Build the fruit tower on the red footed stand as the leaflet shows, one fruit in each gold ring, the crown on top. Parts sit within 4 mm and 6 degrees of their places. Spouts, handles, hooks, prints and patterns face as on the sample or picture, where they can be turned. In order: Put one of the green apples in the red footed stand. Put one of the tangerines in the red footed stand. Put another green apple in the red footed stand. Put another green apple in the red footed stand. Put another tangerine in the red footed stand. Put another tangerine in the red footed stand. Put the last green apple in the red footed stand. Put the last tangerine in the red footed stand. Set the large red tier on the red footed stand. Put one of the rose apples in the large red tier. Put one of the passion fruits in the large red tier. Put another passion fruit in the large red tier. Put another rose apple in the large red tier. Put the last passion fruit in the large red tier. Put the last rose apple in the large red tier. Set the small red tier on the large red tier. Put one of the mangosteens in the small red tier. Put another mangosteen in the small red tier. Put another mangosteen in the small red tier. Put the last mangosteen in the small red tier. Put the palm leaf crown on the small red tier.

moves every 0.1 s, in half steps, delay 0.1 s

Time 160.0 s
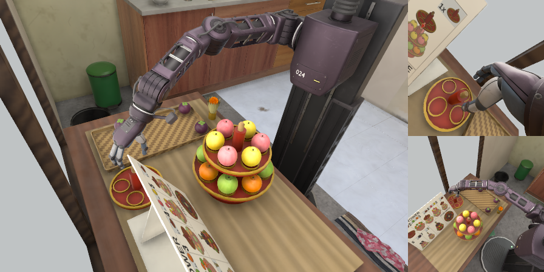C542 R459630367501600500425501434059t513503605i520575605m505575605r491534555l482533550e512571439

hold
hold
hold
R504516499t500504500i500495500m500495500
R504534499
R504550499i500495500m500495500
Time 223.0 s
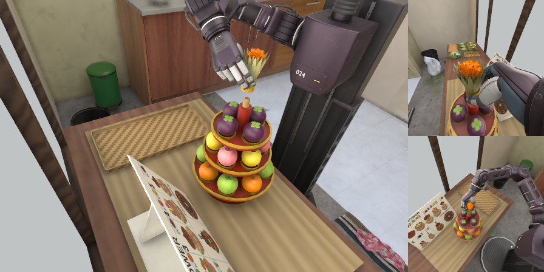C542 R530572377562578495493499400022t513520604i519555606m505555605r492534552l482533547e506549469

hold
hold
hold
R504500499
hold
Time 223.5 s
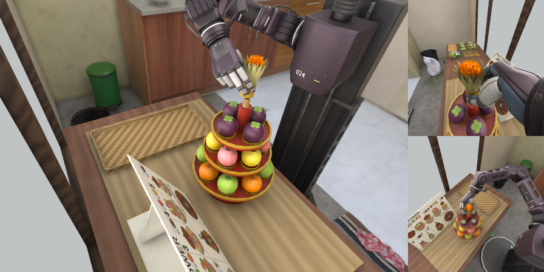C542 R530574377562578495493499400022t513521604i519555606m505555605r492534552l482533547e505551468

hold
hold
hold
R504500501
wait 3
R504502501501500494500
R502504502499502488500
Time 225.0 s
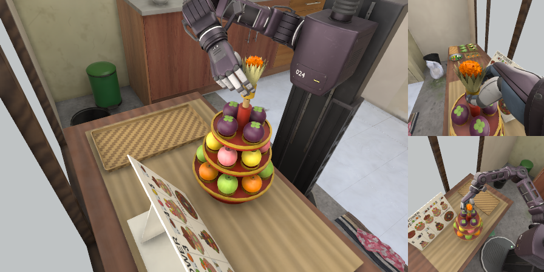C542 R530575377567574494492499400022t513521604i519555606m505555605r492534552l482533547e504553469

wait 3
R504500499
R504504499
R504506499e502494498
R504510499e500498502
R504510499
R504512499
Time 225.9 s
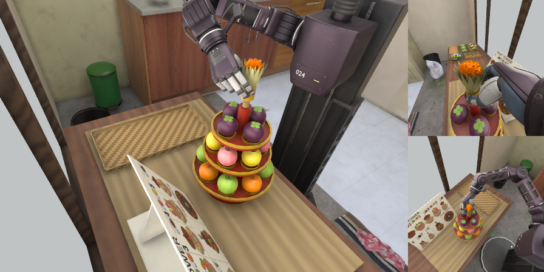C542 R530577377567574494492499400022t513521604i519555606m505555605r492534552l482533547e505553469

R502500500
hold
R504496499
hold
hold
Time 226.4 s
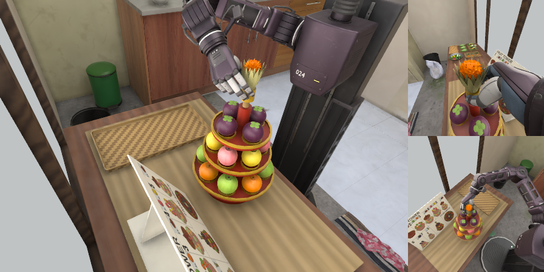C542 R530577377567574494492499400023t513520604i520556606m505555605r492534552l482533547e504553469

hold
hold
hold
hold
hold
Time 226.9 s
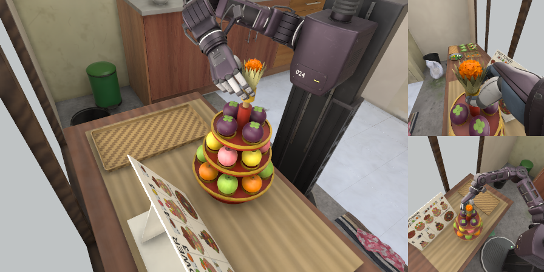C542 R530577377567574494492499400026t513518605i520557606m505556605r492534552l482533547e504553469

Rt500504500m500498500
R502500502t500501500i500499500m500499500
Rt500499500i500502500m500502500
Rt500497500i500504500m500503500
R502504500
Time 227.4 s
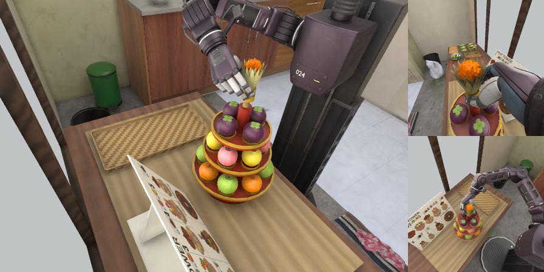C542 R530577377567574494492499400029t512516605i520558606m505557606r492534552l482533547e504553469

R502510500m500502500
R504514499t500502500i500502500m500502500r500500501l500500501
R504516501r500500502
R504516501
R502514500500498502500i500500499r500500502l500500501
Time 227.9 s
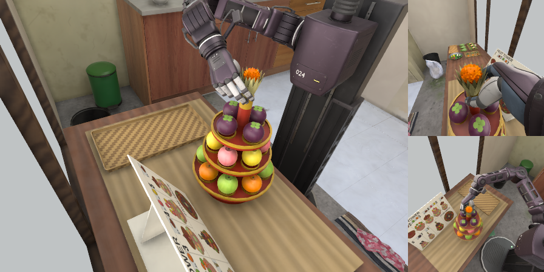C542 R530580377567574494492499400032t513516605i520562606m505561606r492534553l482533548e504555469

Rl500500501
Rr500500502l500500501
Rl501500502
hold
hold
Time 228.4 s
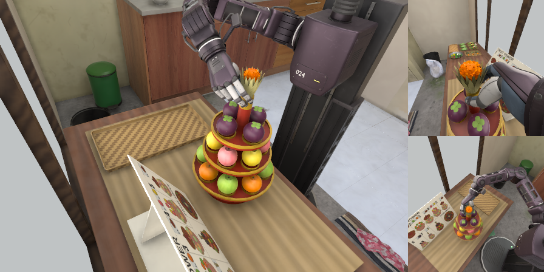C542 R530582377567574495493499400032t513517605i520561605m505561606r492534556l482533550e504556469

hold
hold
hold
hold
hold
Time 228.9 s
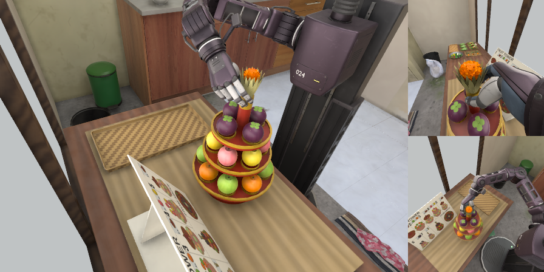C542 R530582377567574495493499400032t513517605i520561605m505561606r492534556l483533550e504556469

Rm500501499
Rt500495499i500506500m500506499
Rt500495500m500506500
hold
hold
Rt500499500
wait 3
R496490501
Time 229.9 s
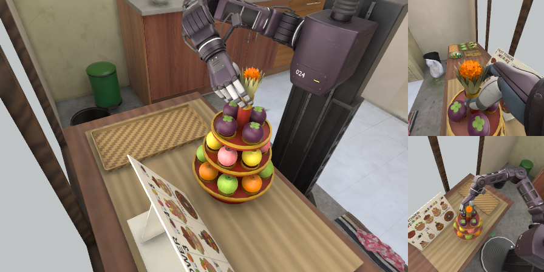C542 R530582377567574495493499400043t512512605i520567605m505567605r492534556l483533550e504556469

R482476502
R464454504
R446436508
R440430524
R439432549
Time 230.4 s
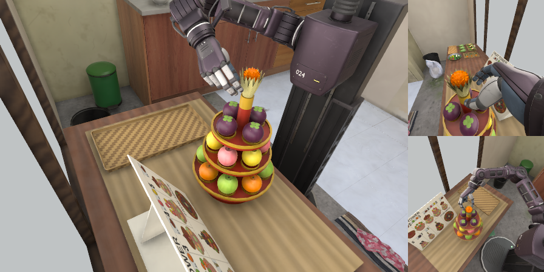C542 R522572378567574495493499400043t512512605i520567605m505567605r492534556l483533550e504554469

R447440574
R454450588
R464462584
R472470568
R485480542
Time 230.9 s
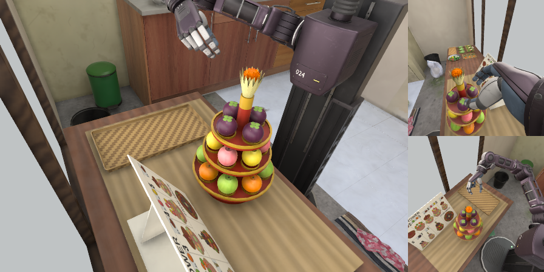C542 R509560396567574494493499400043t512512605i520567605m505567605r492534556l483533550e504552479

hold
R501498504
hold
hold
hold
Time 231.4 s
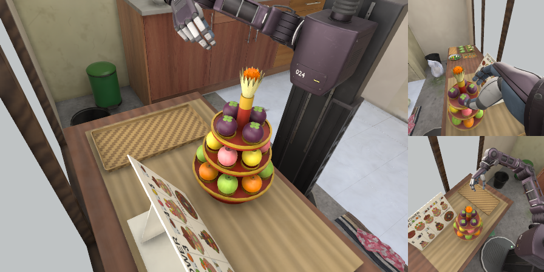C542 R508558400567574495493499400043t512512605i520567605m505567605r492534556l483533550e504552482

hold
hold
hold
hold
hold
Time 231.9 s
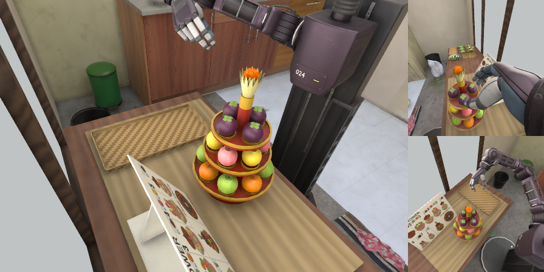C542 R508558400567574495493499400043t512512605i520567605m505567605r492534556l483533550e504552482

done
